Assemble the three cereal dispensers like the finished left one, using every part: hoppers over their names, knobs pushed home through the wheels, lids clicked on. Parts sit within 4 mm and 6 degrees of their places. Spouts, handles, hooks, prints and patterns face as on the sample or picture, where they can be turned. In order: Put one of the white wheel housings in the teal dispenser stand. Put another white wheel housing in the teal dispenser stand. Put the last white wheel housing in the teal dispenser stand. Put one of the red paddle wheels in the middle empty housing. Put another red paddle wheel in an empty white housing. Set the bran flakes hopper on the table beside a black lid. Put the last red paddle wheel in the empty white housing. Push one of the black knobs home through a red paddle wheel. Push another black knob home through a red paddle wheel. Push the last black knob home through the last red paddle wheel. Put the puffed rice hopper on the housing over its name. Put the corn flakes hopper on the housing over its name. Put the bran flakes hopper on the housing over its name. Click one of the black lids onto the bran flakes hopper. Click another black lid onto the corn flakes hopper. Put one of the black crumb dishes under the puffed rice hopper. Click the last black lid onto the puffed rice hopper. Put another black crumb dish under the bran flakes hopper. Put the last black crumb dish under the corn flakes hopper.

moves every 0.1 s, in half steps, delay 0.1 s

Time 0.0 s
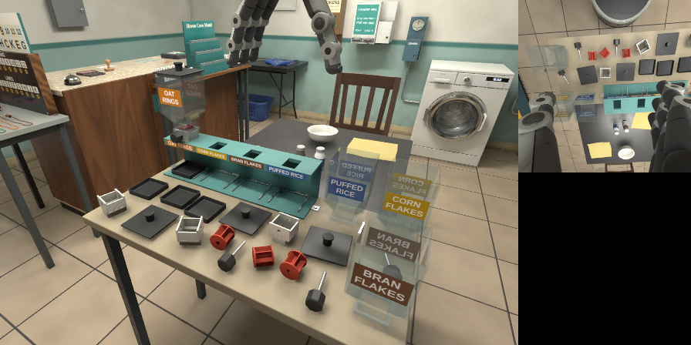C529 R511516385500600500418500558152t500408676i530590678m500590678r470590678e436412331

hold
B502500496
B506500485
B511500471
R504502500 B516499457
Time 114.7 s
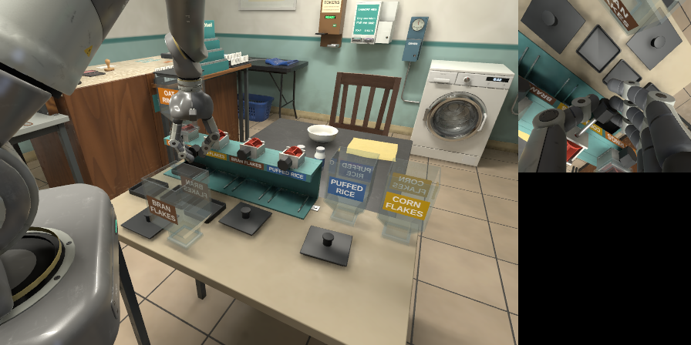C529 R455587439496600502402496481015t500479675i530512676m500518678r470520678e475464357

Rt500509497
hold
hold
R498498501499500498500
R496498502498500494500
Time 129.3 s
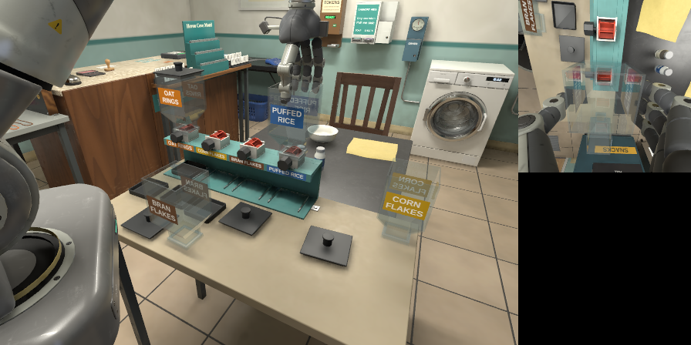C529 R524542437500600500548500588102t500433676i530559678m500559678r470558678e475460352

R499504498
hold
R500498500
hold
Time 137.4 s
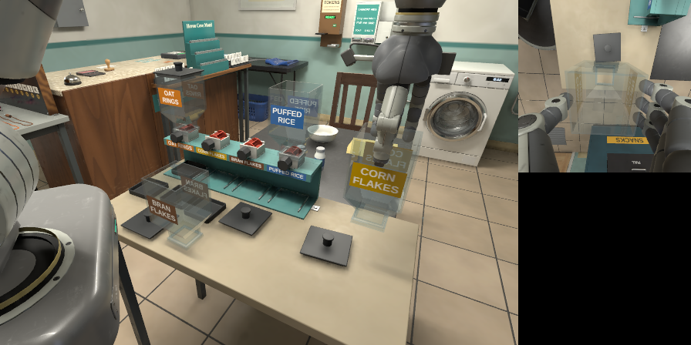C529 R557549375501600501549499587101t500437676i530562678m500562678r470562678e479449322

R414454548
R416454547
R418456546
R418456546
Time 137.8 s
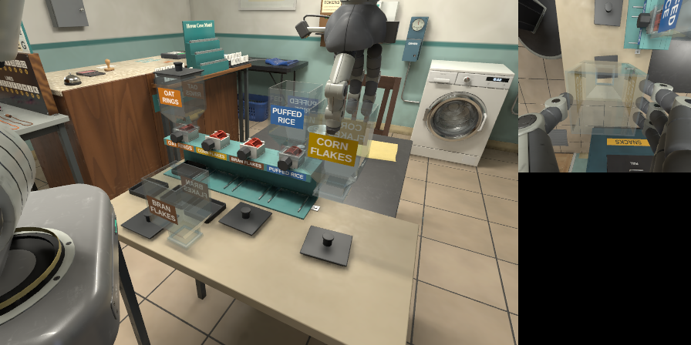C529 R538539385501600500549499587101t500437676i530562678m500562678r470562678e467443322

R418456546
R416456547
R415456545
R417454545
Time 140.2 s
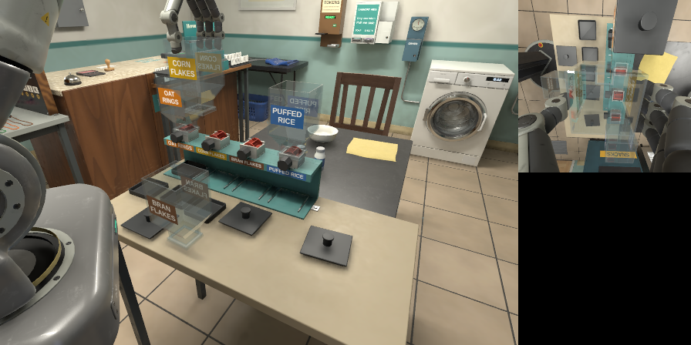C529 R459518454500600499548500588101t500437676i530562678m500562678r470562678e456454356

R529564546
R526562545
R520550537
R516536526
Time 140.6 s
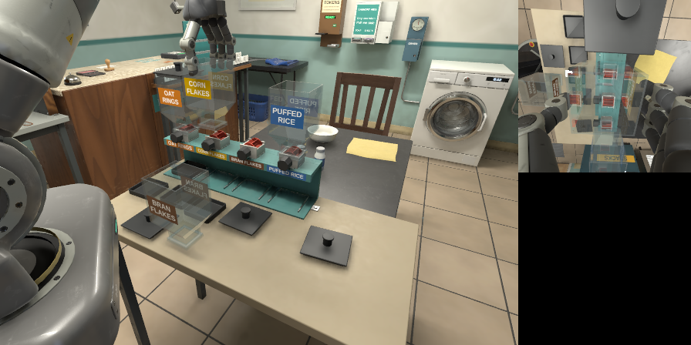C529 R465533465500600499548500588101t500437676i530562678m500562678r470562678e459464366

R509516511
hold
hold
hold
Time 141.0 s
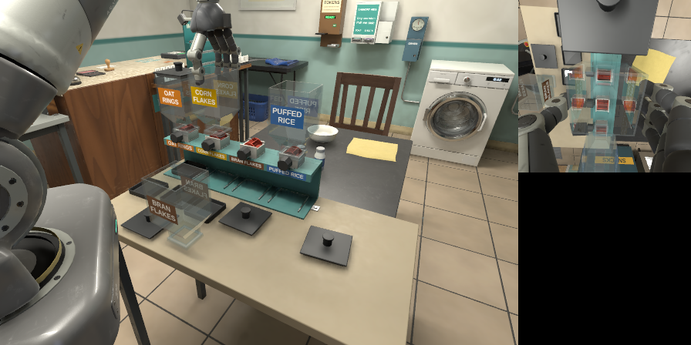C529 R467538468500600500548500588101t500437676i530562678m500562678r470562678e460468370

hold
R500498500
R499498498
R498500496
R498502496
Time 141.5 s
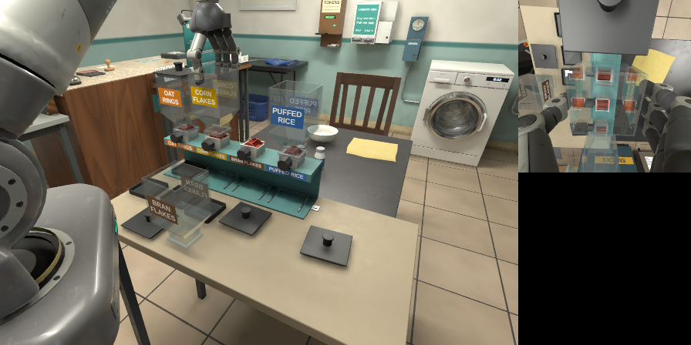C529 R467538468500600500548500588101t500437676i530562678m500562678r470562678e460468370

R498506496
R499508498
R500508500
R500508500
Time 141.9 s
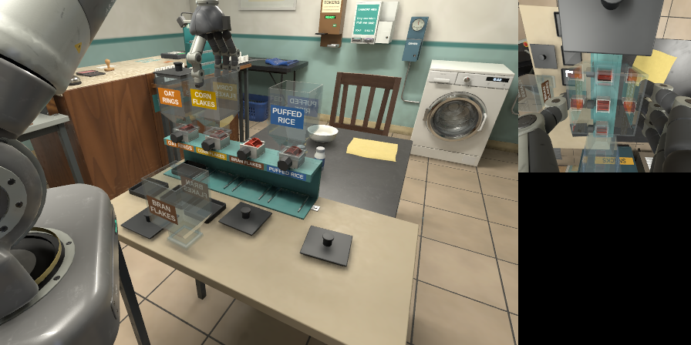C529 R467539468500600500548500588101t500437676i530562678m500562678r470562678e461467369

R499508498
R499508498
R500508500
R500506500
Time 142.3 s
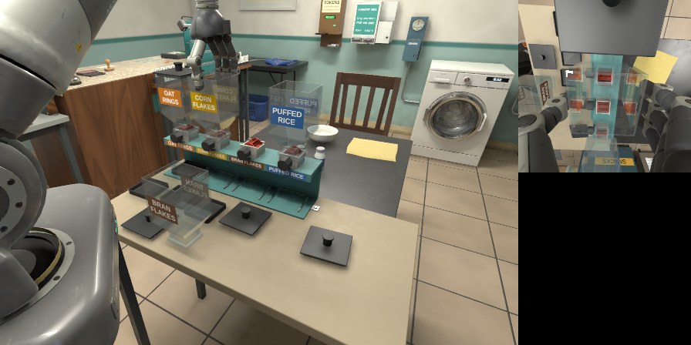C529 R467542468500600500548500588101t500437676i530562678m500562678r470562678e461468369

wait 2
Rt500507500i500496500m500497500r500496500
Rt500499500i500499500m500499500r500499500
Rt500498500i500501500m500501500r500501500
R500502500t500497500i500503500m500503500r500503500
Rt500497500i500504500m500504500r500504500
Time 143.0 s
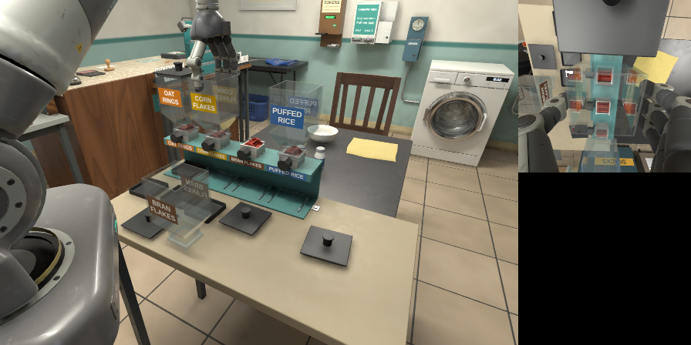C529 R467542468500600500548500588104t500435676i530563678m500563678r470563678e461468369

Rt500494500i500506500m500506500r500506500
Rt500495500i500503500m500504500r500504500
Ri500502500m500502500r500502500
hold
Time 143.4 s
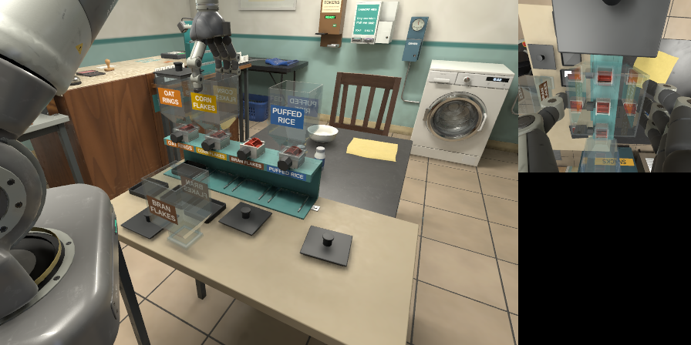C529 R467542468500600500548500588114t500430676i530568678m500568678r470568678e461468369

hold
R501490497
R501472497
R496452491t500496500i500504500m500503500r500503500
R488434477
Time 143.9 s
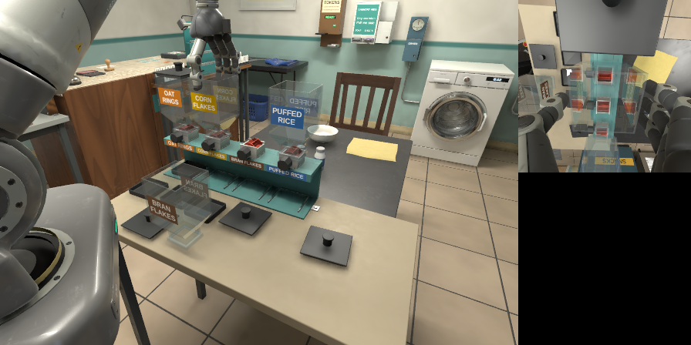C529 R467540468500600500548500588115t500430676i530568678m500568678r470568678e461467369

R478426459t500497500i500503500r500503500
R471426443
R471446428
R474478413498502501500
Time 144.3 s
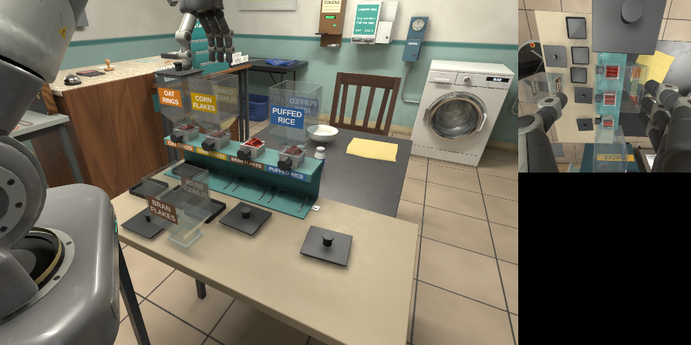C529 R463524460501600501548499588120t500427676i530571678m500571678r470571678e457458360

R480512408
R486542412498502501500
R489560420
R494566424
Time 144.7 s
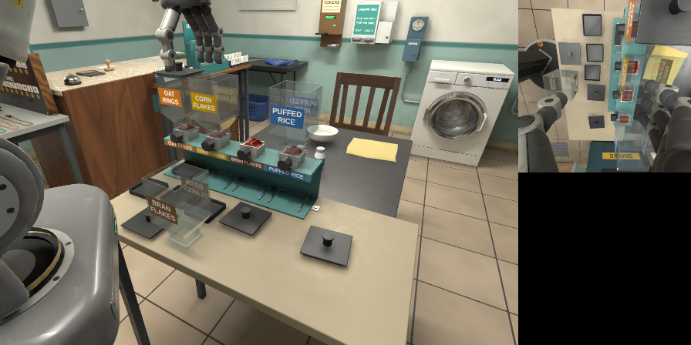C529 R458526440501600501549499587121t500427676i530571678m500571678r470571678e453446342

R494566424499502503500
R495566424
R495568424500502500500
R494568424
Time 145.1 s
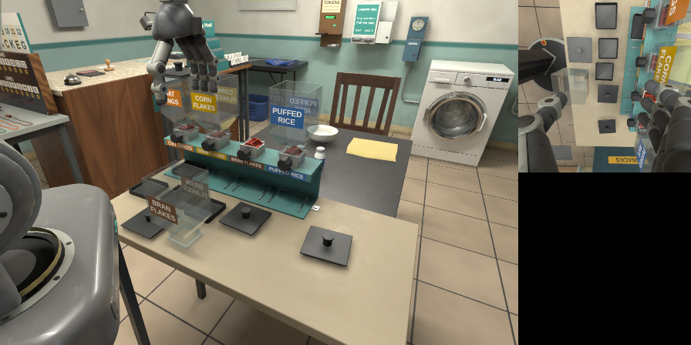C529 R456541423500600500550500587121t500427676i530571678m500571678r470571678e449440330

R494566424
R496566425
R495568428500502500500
R495566433
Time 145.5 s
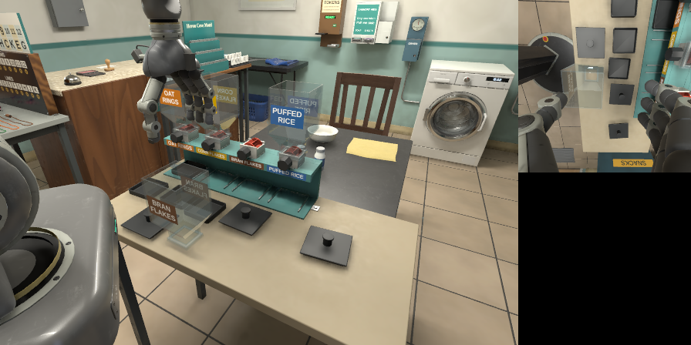C529 R455556407500600501550499586121t500427676i530571678m500571678r470571678e444437322

R496558445
R498546464
R498528481
R499512494
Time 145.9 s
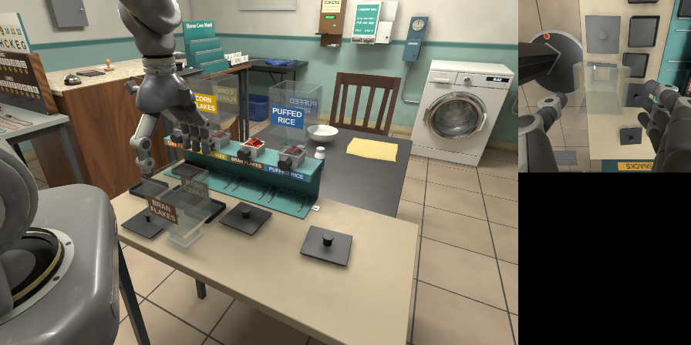C529 R454569395500600501551499586121t500427676i530571678m500571678r470571678e442437319

R499502498
hold
hold
R500512500
R500526500
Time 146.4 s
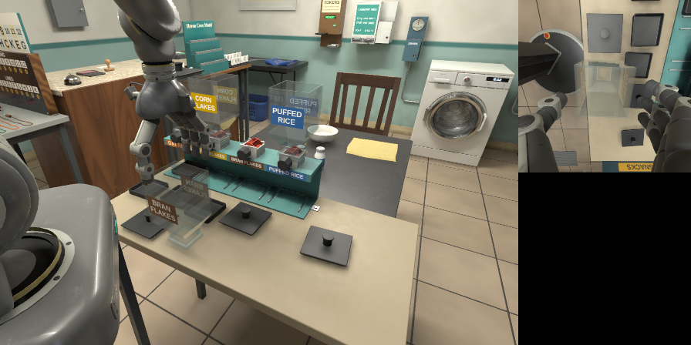C529 R453571394500600501551499586121t500427676i530571678m500571678r470571678e442437320

R500534500
R500536500
R500534500500500500500
R500528500
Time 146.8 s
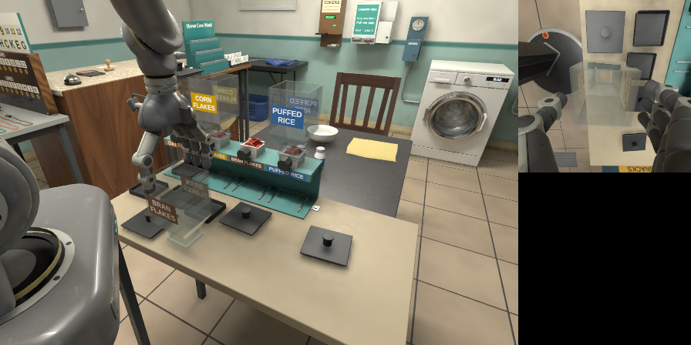C529 R453578394500600500551500586121t500427676i530571678m500571678r470571678e446438324

R500516500
R499504498500500500500
hold
Rt500506500i500496500m500497500r500496500
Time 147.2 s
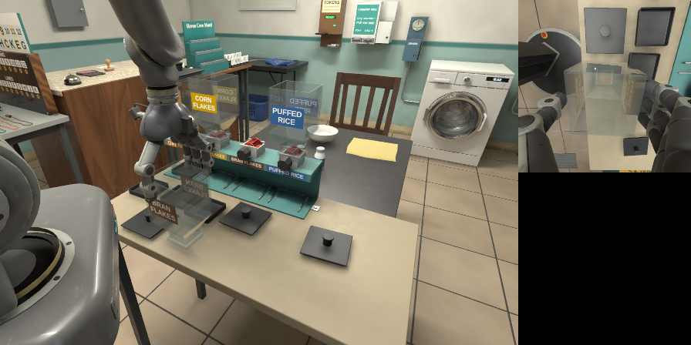C529 R453582394500600500551500586121t500427676i530571678m500571678r470571678e449440327

Rt500512500i500488500m500489500r500488500
Ri500488500m500489500r500488500
Rt500501500i500499500m500501500r500499500
Rt500511501i500497501m500497501r500496501
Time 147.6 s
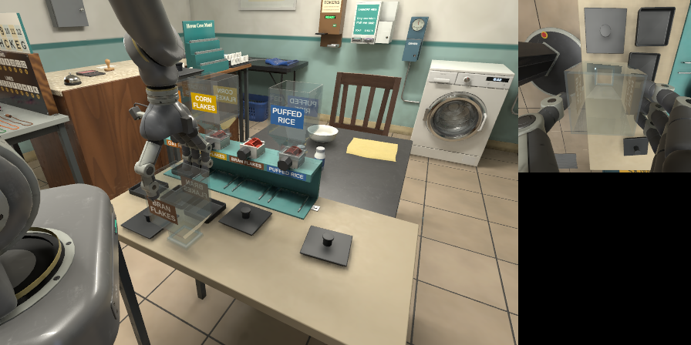C529 R453582394500600500551500586104t500435676i530562678m500563678r470562678e449440327

Rt500525500i500490501m500490501r500490501
Rt500534497i500483500m500483500r500483500
Rr500483500
Rt500532496i500481499m500482499r500480499
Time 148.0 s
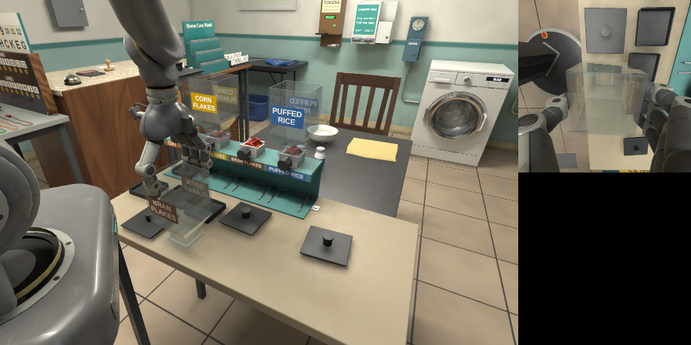C529 R453582394500600500551500586100t500439677i530562679m500562679r470562678e449440327

Rt500530496m500483499
Rt500528497i500483500m500484500r500482500
R500496500t500524498i500487500m500488500r500486500
R500480500t500521499i500489500m500490500r500488500
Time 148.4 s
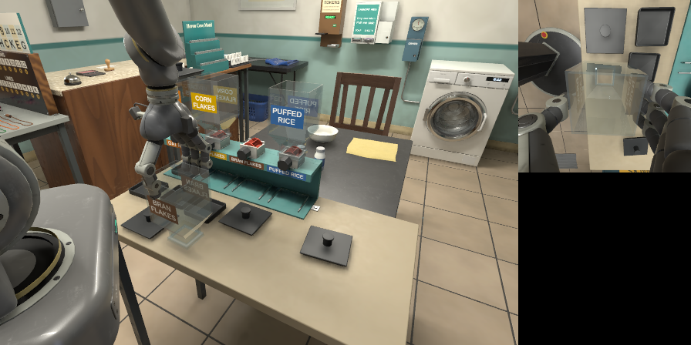C529 R453582394500600500551500586100t500438676i530561678m500561679r470561678e449440327

R503460503t500518499i500491500m500492500r500490500
R514438518t500516499i500492500m500493500r500491500
R528422536t500515499m500494500r500492500
R539420551t500514500i500493500
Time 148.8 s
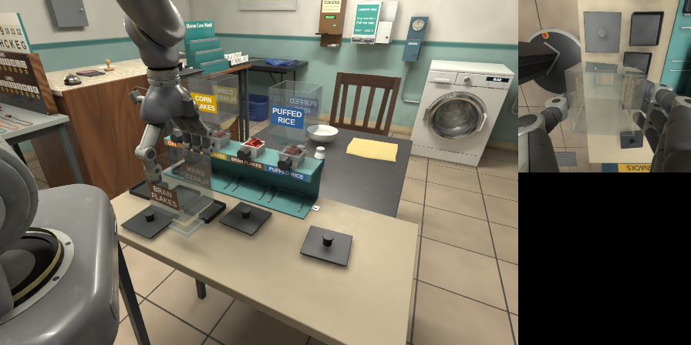C529 R455571396500600500551500586101t500437676i530561678m500562678r470561678e445438323

R545422559500498500500
R547424563
R548426562
R548426560500498500500
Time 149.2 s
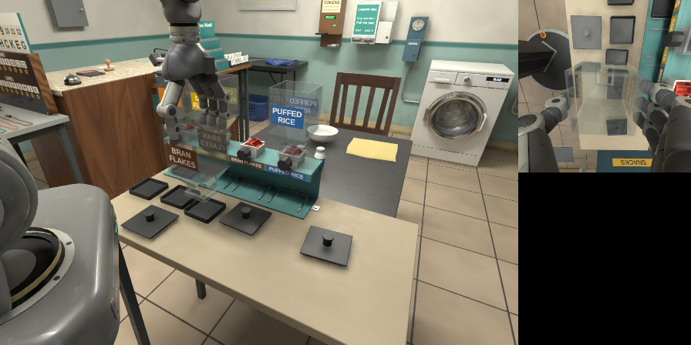C529 R465554409500600500550500586101t500437676i530562678m500562678r470562678e447438323

R548426562e536514528
R547426563
R548428562
R547434565500498500500
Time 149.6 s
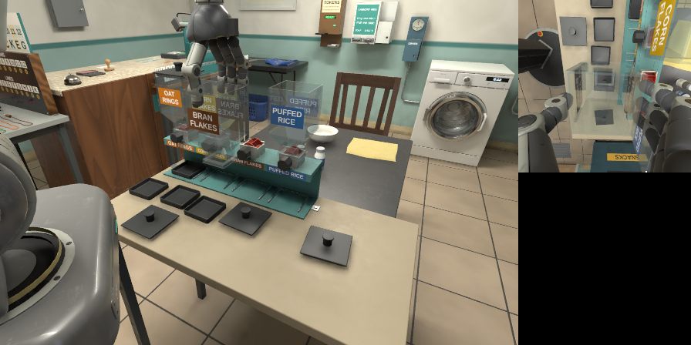C529 R476538423499600500550500587101t500437676i530562678m500562678r470561678e454441329

R550444570
R552470576
R549496579
R543524575501498497500
